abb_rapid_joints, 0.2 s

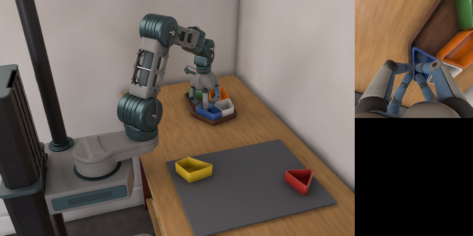R joints -10 -30 20 105 1 51 53, 529 274 79, 5 2 -100, 97 -25 4, 19, tips 0 -19 157, 19 0 157, 0 19 157, -19 0 157. Torso joints 532. Base. Camera 108 -991 834, 19 83 -52, 97 -25 -4
MoveAbsJ [-9.8,-29.8,20.2,105.4,1.2,51.4,52.9], vmax, fine, tool0;
g_MoveTo 18.5;
Set_thumb [0.0,-18.8,157.0];
Set_index [18.9,0.0,157.1];
Set_middle [0.0,18.7,157.0];
Set_ring [-18.9,0.0,157.2];
Set_torso [532.0];
Set_base [0.0,0.0,0.0];

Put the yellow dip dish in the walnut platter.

MoveAbsJ [-6.1,-34.0,16.8,106.5,1.8,54.1,52.3], vmax, fine, tool0;
g_MoveTo 20.9;
Set_thumb [0.0,-20.2,157.3];
Set_index [20.0,0.0,157.6];
Set_middle [0.0,19.2,157.3];
Set_ring [-19.9,0.0,157.4];
Set_base [0.1,0.0,0.0];
